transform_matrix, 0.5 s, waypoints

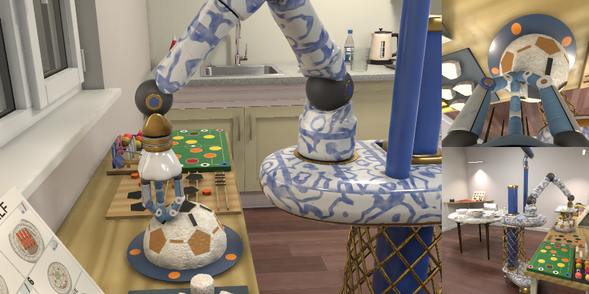R 457 196 113, -1 0 -100, -71 -71 1, 0, tips 0 -6 147, 8 5 147, -8 4 147. Base. Camera 352 1041 536, -2 -95 -31, -100 3 -2
matrix: 0.706 -0.708 -0.009 0.457 -0.708 -0.706 -0.004 0.196 -0.003 0.009 -1.000 0.113; gripper: 0.000; thumb: 0.000 -0.006 0.147; index: 0.008 0.005 0.147; middle: -0.008 0.004 0.147
base: 0.000 0.000 0.000

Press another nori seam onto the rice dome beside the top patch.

matrix: 0.706 -0.708 -0.010 0.457 -0.708 -0.706 -0.005 0.197 -0.003 0.011 -1.000 0.114; thumb: 0.000 -0.009 0.146; index: 0.009 0.005 0.146; middle: -0.009 0.005 0.146
